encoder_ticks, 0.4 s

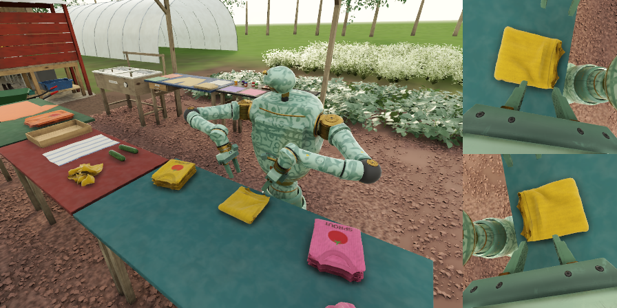R joints 100 47 -92 123 116 -76 6, 419 -89 135, -1 42 -91, 100 0 0, 50. L joints 85 47 -75 123 116 -88 9, 422 95 136, 0 -44 -90, -100 0 0, 50. Torso joints 261. Base. Camera 1232 499 786, -70 -53 -48, -59 81 -2
3186,2582,1002,3448,3367,1188,2112,50,3017,2587,1197,3449,3365,1052,2148,50,261,0,0,2048

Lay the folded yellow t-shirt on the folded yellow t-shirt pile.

3179,2540,1005,3357,3403,1169,2065,53,3021,2550,1194,3370,3383,1036,2113,53,261,0,0,2048
